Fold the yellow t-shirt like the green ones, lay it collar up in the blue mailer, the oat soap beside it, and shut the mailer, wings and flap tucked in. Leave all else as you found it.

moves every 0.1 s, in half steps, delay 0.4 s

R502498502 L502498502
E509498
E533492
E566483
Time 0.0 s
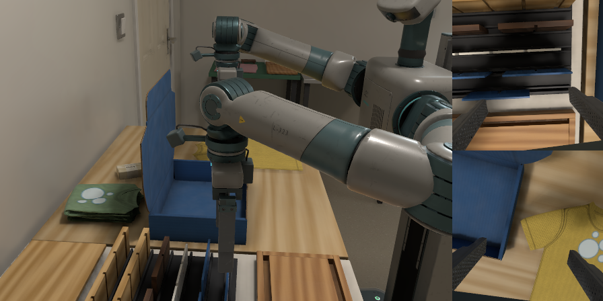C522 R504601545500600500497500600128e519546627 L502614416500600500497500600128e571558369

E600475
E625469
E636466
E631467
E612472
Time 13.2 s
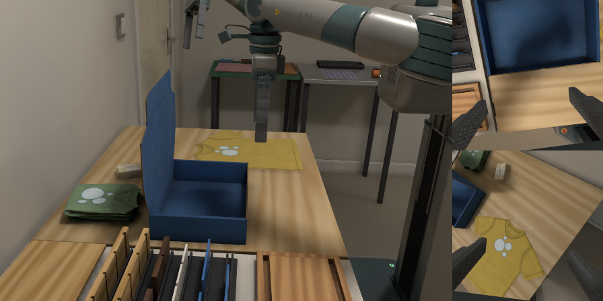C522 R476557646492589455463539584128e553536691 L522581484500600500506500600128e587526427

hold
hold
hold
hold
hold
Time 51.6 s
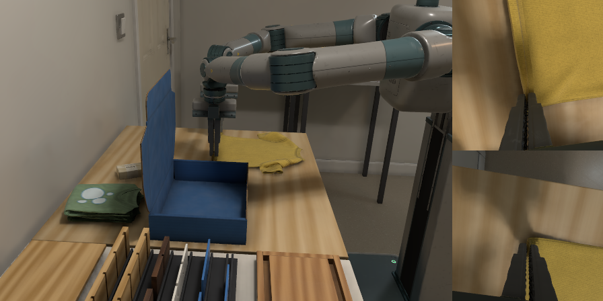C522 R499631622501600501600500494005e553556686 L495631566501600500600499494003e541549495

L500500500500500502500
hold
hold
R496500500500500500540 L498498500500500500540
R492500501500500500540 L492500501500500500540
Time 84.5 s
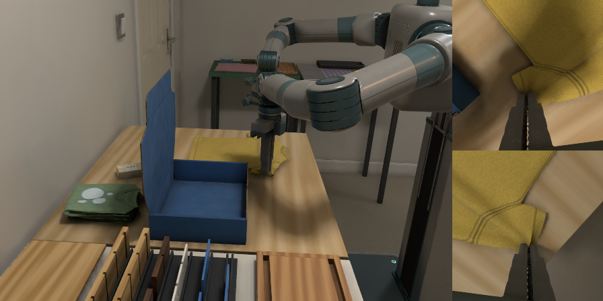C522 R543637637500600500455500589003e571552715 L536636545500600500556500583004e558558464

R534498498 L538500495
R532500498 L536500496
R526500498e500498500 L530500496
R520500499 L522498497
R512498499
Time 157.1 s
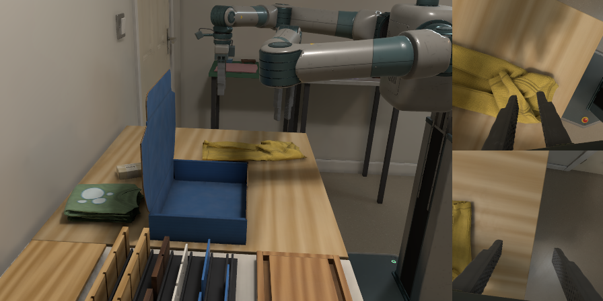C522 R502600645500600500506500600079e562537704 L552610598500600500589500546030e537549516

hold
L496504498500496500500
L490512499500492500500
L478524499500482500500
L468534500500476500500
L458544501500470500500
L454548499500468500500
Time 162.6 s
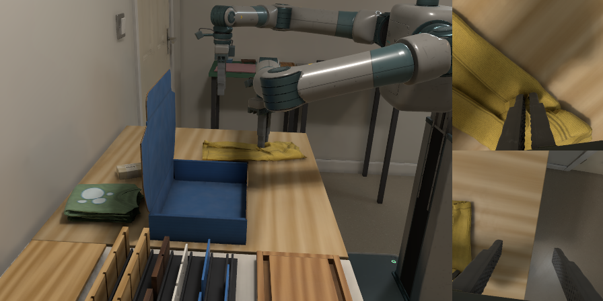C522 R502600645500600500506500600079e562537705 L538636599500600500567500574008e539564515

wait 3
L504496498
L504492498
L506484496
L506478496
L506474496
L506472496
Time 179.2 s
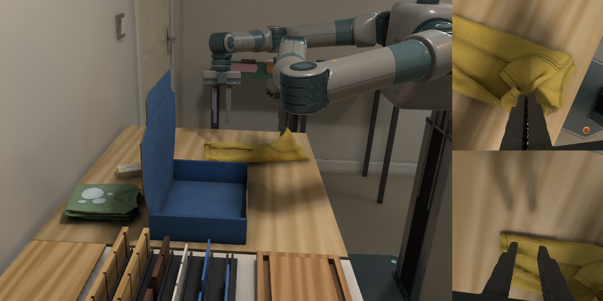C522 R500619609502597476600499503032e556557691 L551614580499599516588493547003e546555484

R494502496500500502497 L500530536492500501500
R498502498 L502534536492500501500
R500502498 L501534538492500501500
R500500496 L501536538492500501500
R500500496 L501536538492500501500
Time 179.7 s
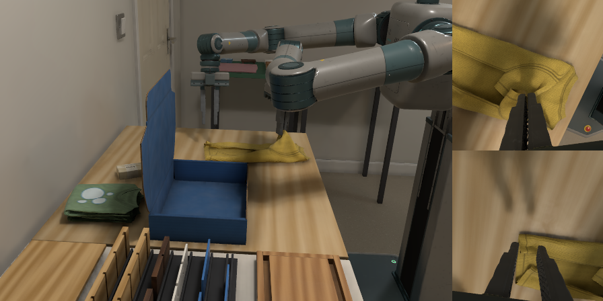C522 R491619607501597476600499502029e552556683 L550620587499600510588496547003e542557496

R500500496 L502536536492500501500
R500500498 L500534532494500500500
R500500498 L500528528494500500500
R500500498 L499522522
L501514516
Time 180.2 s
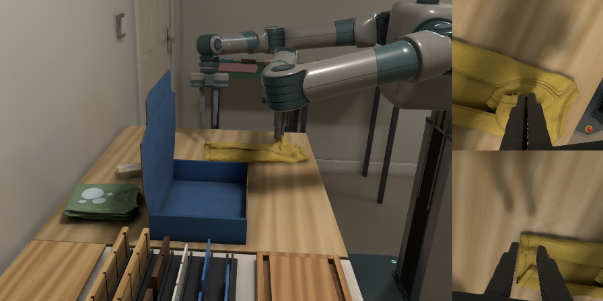C522 R491620607501597476600500503029e552556682 L550627595500600504588499548003e540561507

hold
hold
L502500500
hold
hold
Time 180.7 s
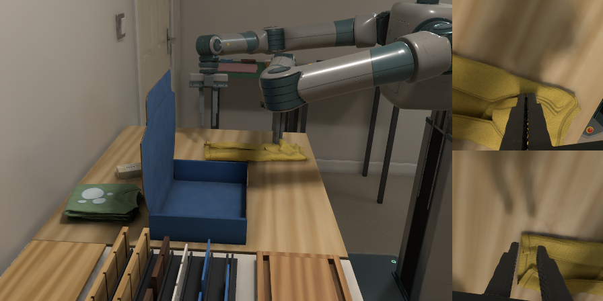C522 R490621607501597476600500503029e552557681 L550633600500600500588500548003e540564515

hold
hold
R504498496
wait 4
L502498500498500500515
hold
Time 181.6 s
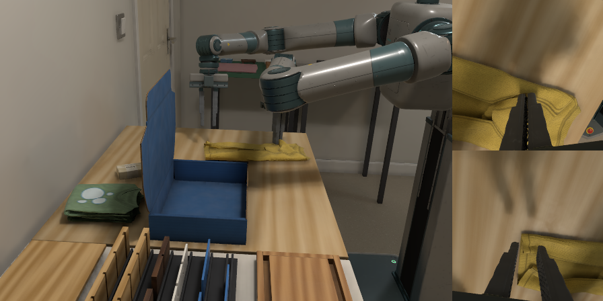C522 R491621606501597476600500503029e552557681 L550633600500600500588500548003e540565516

hold
hold
L502496500500500500506
L502492500
L502484500
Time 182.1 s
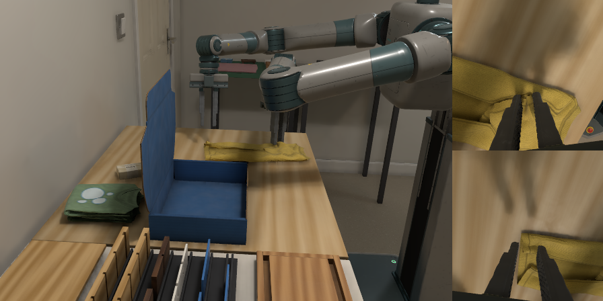C522 R491621606501597476600500503029e552557681 L550633600500600500588500548018e540564516

L502466498
L500450494e493466492
L497440488502502500500e493458484
L491442479502504500503
L479456461506508502500
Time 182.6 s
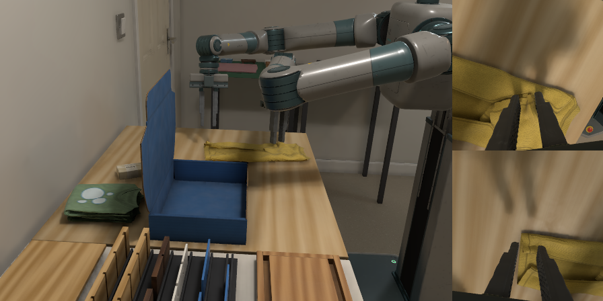C522 R491621606501597476600500503029e552557681 L550632600500600499588500548024e539564517

L466468446508514501500
L457480433510516501500
L453484429510518501500
L451486427510518501500
L451486429510518501503
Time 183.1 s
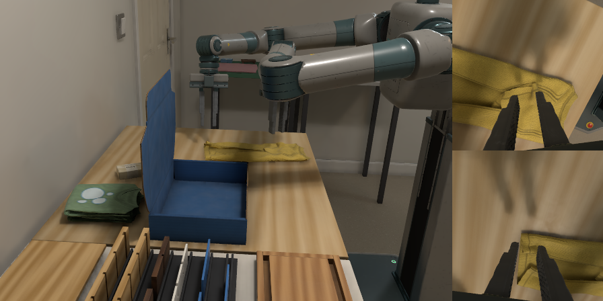C522 R491621606501597476600500503029e552557681 L548621596499600502589500545027e538557513

L451486429510518501500
L451486429510518503500
L450486435510516503500
L450490447508516503500
L450494467506514502500
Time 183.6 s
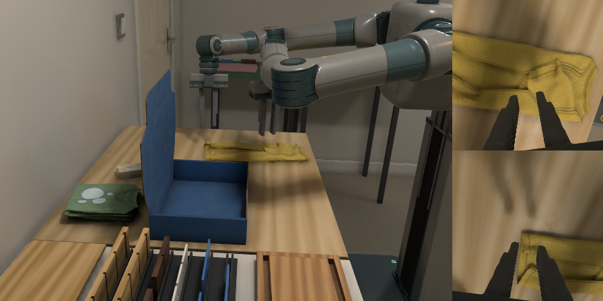C522 R491621606501597476600500503029e552557681 L538618582499600509594497534030e542555493

L449498487506514502500
L446502500506512504500
L446504506504512504500
L446504508504512504500
L446502508504512504500
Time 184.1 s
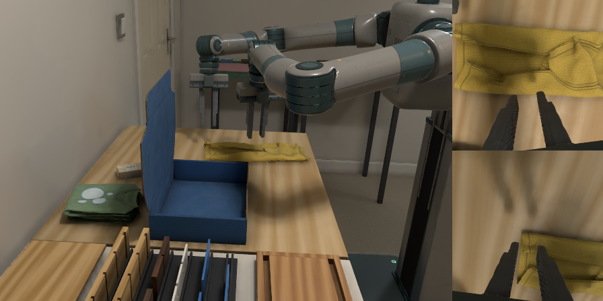C522 R491620606501597476600500503029e552557681 L527617571500599515597497522030e548554479

L446502508504512504500
L446502506504512504500e491500519
L446502506506512504500e491500519
L446502506506512504500
L450502505504510504500
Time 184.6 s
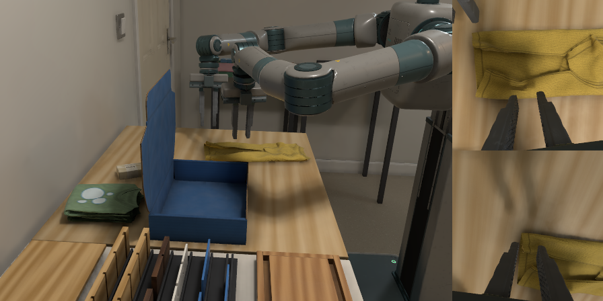C522 R491621606501597476600500503029e552557681 L516618572500598519599498513030e548555480

L456502507504510504500
L468502504
L480500503502504502500
L490498503
hold
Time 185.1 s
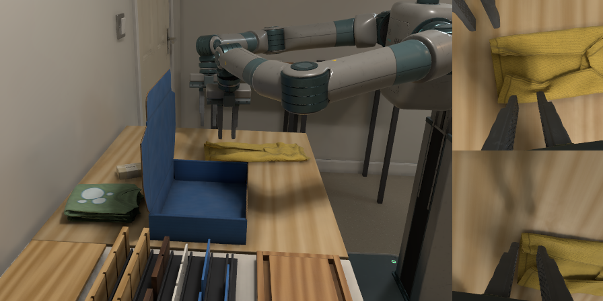C522 R491621606501597476600500503029e552557681 L505618573500597522600499505030e546555483

hold
hold
L502498500
hold
R502500500 L500502500
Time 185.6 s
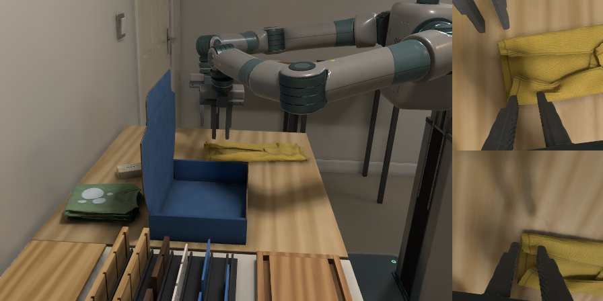C522 R491621606501597476600500503029e552557681 L501619573499597524600500503030e546555485

R502504498500500498500 L498506500500502498500
R502514494502500494500 L490516503500502494500
R503524490501498490500 L482524503501502490500
R503534486501496486500 L474534504501502488500
R503538486501496484500 L470538504501504488500
R503540486501496484500 L470540506501504486500
R505540488501496486500 L470542506499504486500
R503542490499498490500 L476544506499502488500
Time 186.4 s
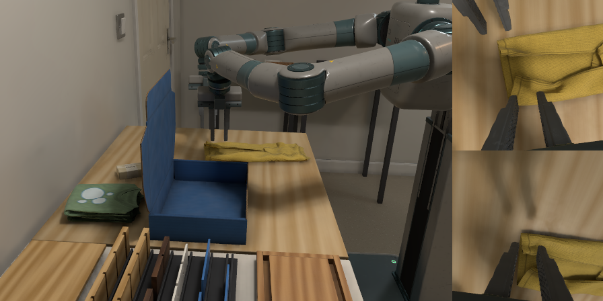C522 R491622605504597476600497503029e551557679 L499621574502597524600497502030e545557487

R504542494 L486546503
R504536498500500498500 L494540500
R502526500 L500532500
R502514500 L500520500
hold
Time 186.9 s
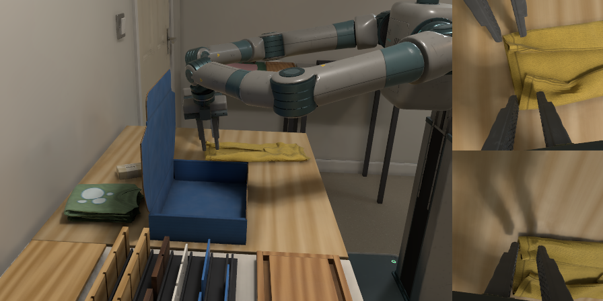C522 R491631602515596477599486506029e549561669 L493630575513596524599487499030e543561496

hold
hold
hold
R504498500
hold
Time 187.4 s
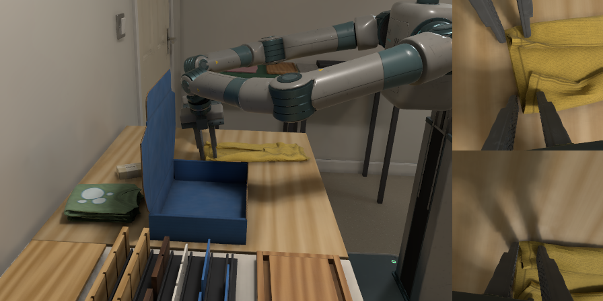C522 R491637602516596477599485506029e549564667 L492636575514596524599486499030e543564498

hold
R502502500 L504500502
R504504500 L504504502
R504506500 L504506502
R504506500 L504506502
L502506502
L504508504
R504504500
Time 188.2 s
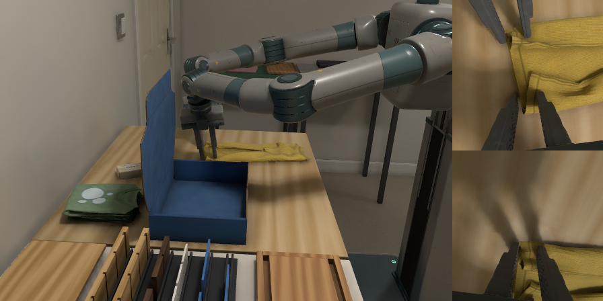C522 R491637602515596477599485506029e549564667 L492637575514596524599486499030e543565498

L504506502
hold
hold
hold
R504504500500500498497 L504504502500502498497
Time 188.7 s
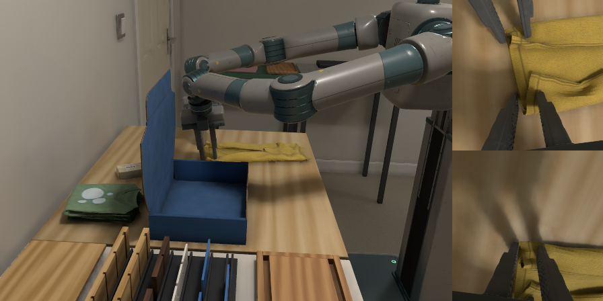C522 R491637602515596477599486506029e549564667 L492637575513596524599487499030e543565499

hold
R506504500500500498495 L506504502500500498496
L506504502502500498500
R508502499500500500497 L508504501502500498496
R508502501
R508502501500500500496 L508502501500500500497
R508504501 L510504501
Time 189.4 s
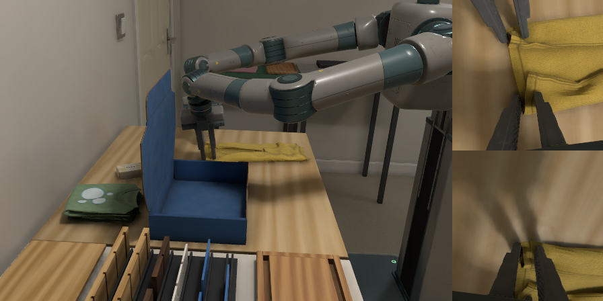C522 R491637602516596477599485505022e549564667 L492637575514596523599486499023e543565499

R508502499500500500497 L508502501500500500496
R508502499 L508504501
R508504499500500500497 L506504502500500498497
L506504502
R506504502500500498495 L506504502500500500495
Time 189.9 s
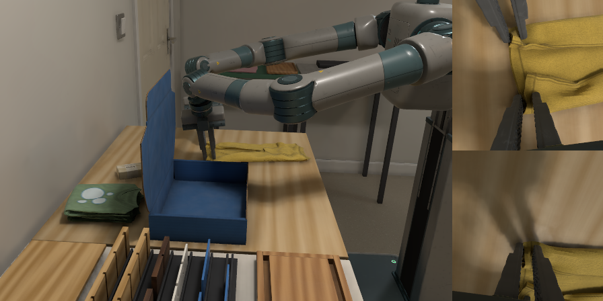C522 R491637602515596477599486505016e550565668 L493637575513596524599486499016e543565498

R506504502500500498495 L508504501500500500495
R506504502
hold
hold
L504504500500500500490
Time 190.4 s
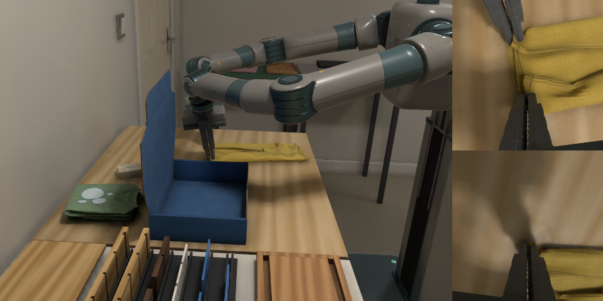C522 R492637602515596477599486505003e550565669 L494637575514596524599486499004e543565498

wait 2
R506500502 L506502500
R508496501500500502500 L506498500
R512488503500500504500 L510490499500500502500
R518478503 L514480499
R524468504500500506500 L522470499500500504500
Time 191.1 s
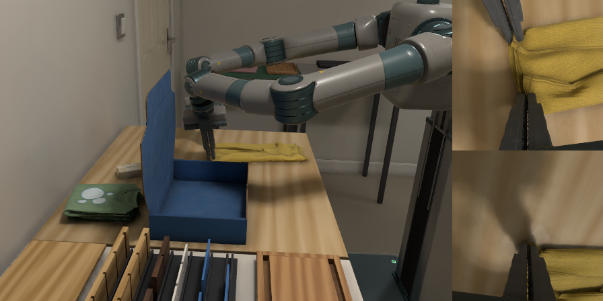C522 R493637602516596477599485505003e550565669 L494637575514596524599486499003e543566498

R532462502 L530464500500500504500
R538460501500500506500 L536462500498500506500
R542460501498502504500 L540460501
R542460501498502504500 L542460501500500504500
R542460501498502504500 L542460501500498504500
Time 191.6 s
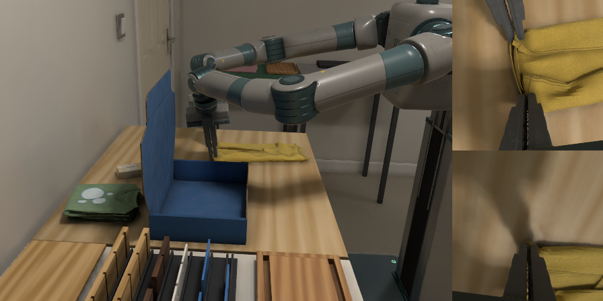C522 R495634602513596477599488505003e551564673 L496634575513596524599487499003e544565495

R542460501500500504500 L544460501500498504500
R544462501500500504500 L544460499500498504500
R544462501500500504500 L544462501500500504500
R544462501500502504500 L542462501500500504500
R542462503500502504500 L542462501500498504500
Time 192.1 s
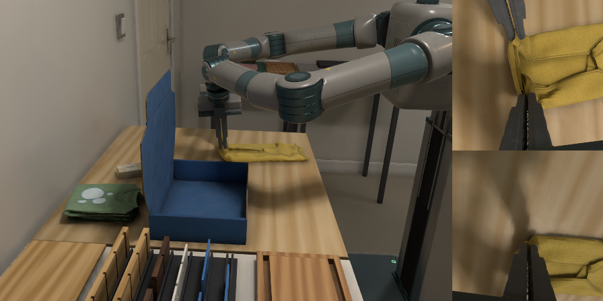C522 R503626602509597476600491504003e553561682 L504627575509597524600491500003e545562489

R542464501 L540464501500498504500e503480484
R542466501500500502500 L540464501
R542466501498500502500 L540466499500500504500
R542466501498500504500 L542466501
R542466501 L542466501498500504500
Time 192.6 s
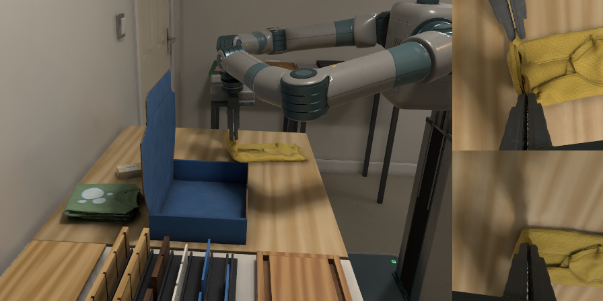C522 R512619602506597477600495504003e555558688 L512619575505597524600494501003e547559484

R542466501500500504500 L542466501
R542466501 L542466501500498504500
R542466501500502502500 L542468499
R540468501500502502500 L540468499500498504500
R538470501 L538468501
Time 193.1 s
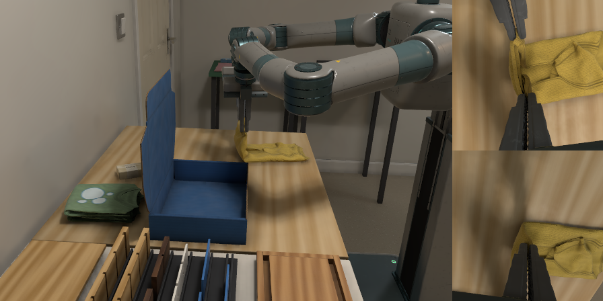C522 R520612603503597476600497503003e557555693 L520612575503597524600497501003e548555480

R534472502500500502500 L534472502
R526478500500500502500 L526478502
R520484501 L518486501500500502500
L512490499
hold
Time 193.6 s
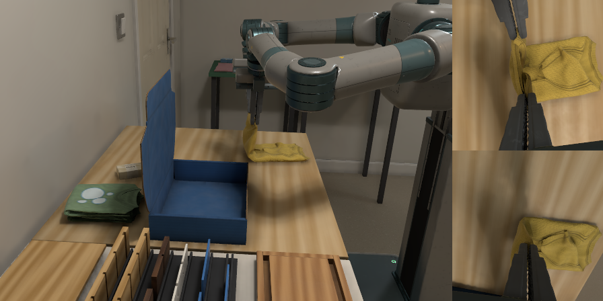C522 R528606603501597476600499502003e558552696 L528606575500597524600499502003e548552478

L504496500500500500500
hold
hold
hold
hold
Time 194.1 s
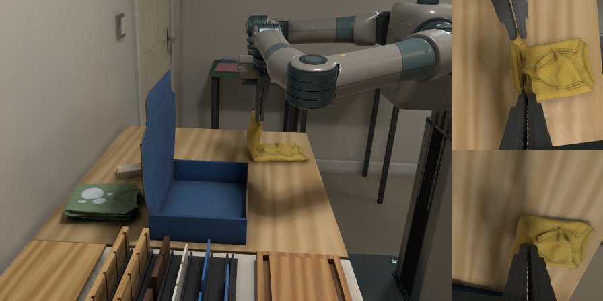C522 R530604603501597476600500502003e558551698 L531604576499597524600500502003e548550477

R504500500 L504502500
R508502499500500502500 L508504501500500502500
R516508501 L516510501
R524514500500500504500 L522512501500498504500
R530518502498502504500 L530518500500498506500
R534522500498502506500 L534522500
R536524502 L538524501498500506500
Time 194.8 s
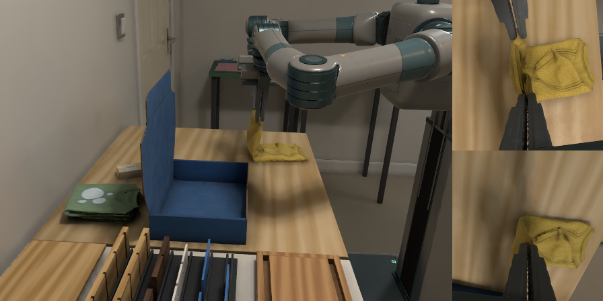C522 R531604603501597476600500502003e558551698 L531604576500597524600500502003e548551477

R538526499500500506500 L538524501498498506500
R538526501500502506500 L538524501
R538526501500502506500 L538526501500498506500
R538524501500502506500 L538526499
R538524499 L536526500500500506500
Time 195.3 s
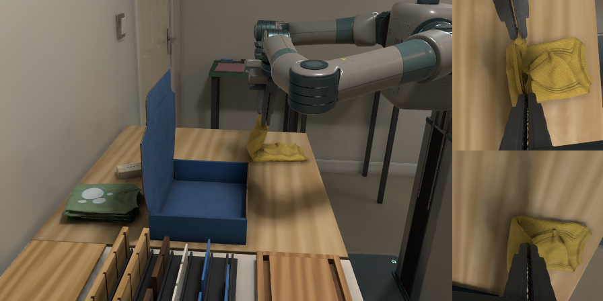C522 R536608603497597476600503502003e560554700 L537608576497597524600503503003e549553476

R538524499498500506500 L536524500500500506500
R538526499 L538524501498498506500
R536526502498502506500 L536526502498498506500
R536526502500502506500 L536528502499498508500
R534528502501502508500 L534530500501498508500
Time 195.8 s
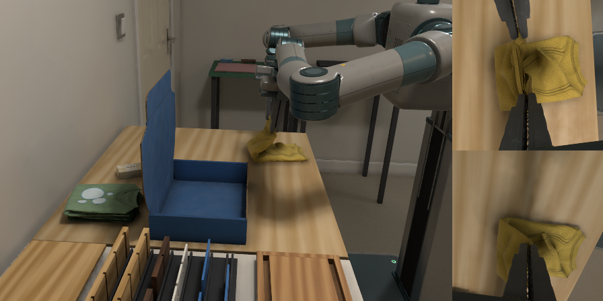C522 R543613603493597476600507501003e562557702 L544613576492597524600507504003e550557476

R534530500e508520503 L534530500501498508500e502520504
R534530500500502506500 L534528500500498506500e504524504
R534530500500502506500 L534528502500498506500e503524508
R534530502501502508500 L534530502500498506500
R534530502499502508500 L534530502501498508500
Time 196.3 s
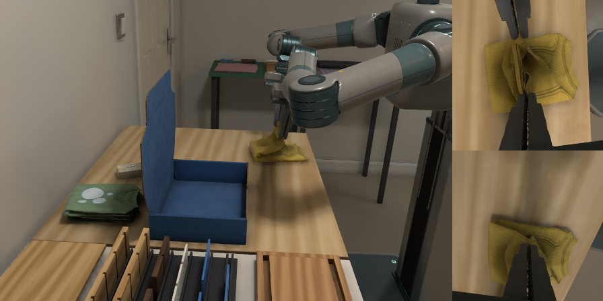C522 R550619603489596476599512500003e564562703 L551619576488597523599512505003e551562477

R532528500499502508500 L534528500499498508500
R532528500498502506500 L534528500499498508500
R530526500500502506500 L530526500
R528524502500502506500 L526524500500500506500
R522518501 L522518501500500504500
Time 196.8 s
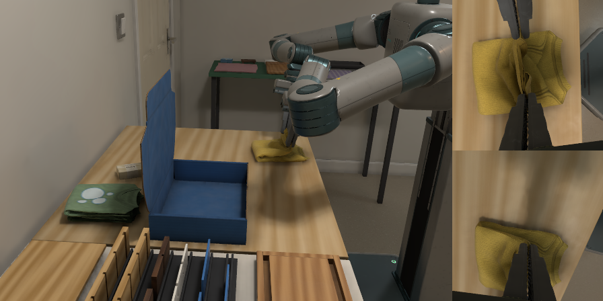C522 R557626604484596476599516498003e566567703 L557626576483596523599516506003e551567478

R516512501500500504500 L516512501500500504500
L510506499
R506502500
hold
hold
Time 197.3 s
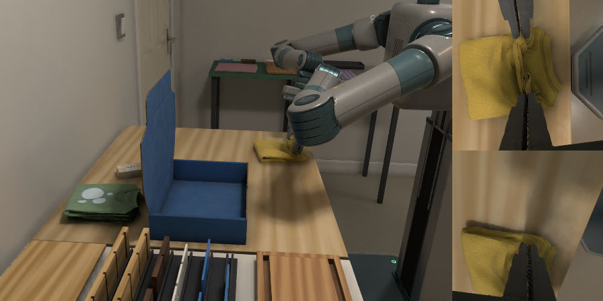C522 R562631604479595476598520497003e568573703 L563631576479595523598520507003e552573481

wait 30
R504500500500500498500 L504500500500500498500
R508500499500498496500 L508500501500500496500
R510500501500498494500 L510500501500502494500
R512500501499498492500 L512500501499502492500
R512498501499498492521 L514498499501502492521
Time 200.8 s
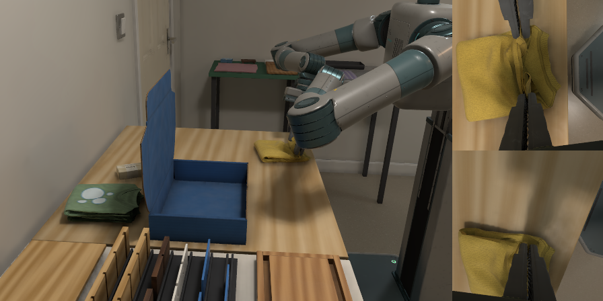C522 R563632604479595476598521497003e568575703 L564632576478595523598521507003e553574481

R514498499501498490500 L514498499501502492500
R516498499501498492500 L516498499501502492517
R518500499501498490500 L518500501499502490500
R520500501499498490500 L518500501499502490500
R522500501499498488500 L522500501499502488500
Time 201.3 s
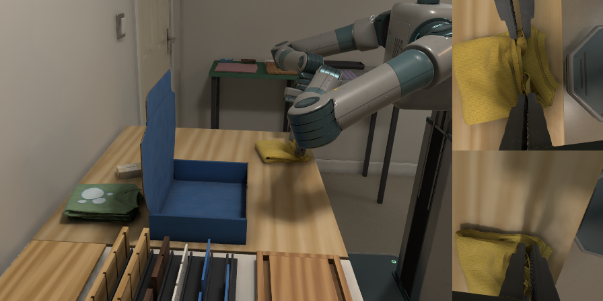C522 R565632604483596476599517498023e568574704 L566632576482596523598517506009e553574481

R526500502501496486500 L526500500501504486500
R528502500501496486500 L528500500501504486500
R528500500501496486500 L530500500501504486500
R530502500499496486500e502496502 L528500500501504486500
R528500500499496484500 L528500500499504484500
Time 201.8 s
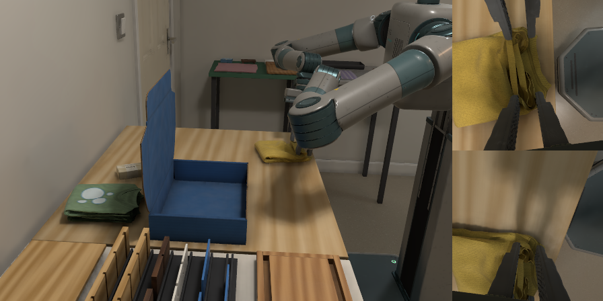C522 R568632604490597476599510500024e568574704 L569632576489597523599510505026e553574480

R522494501501496486500 L522494501499502486500
R514486501501498490503 L514486501499502490500
R504476500502498494500 L504476500502502494500
R496470500500500496500 L496470500502502496503
R490464499500500496500 L490466499
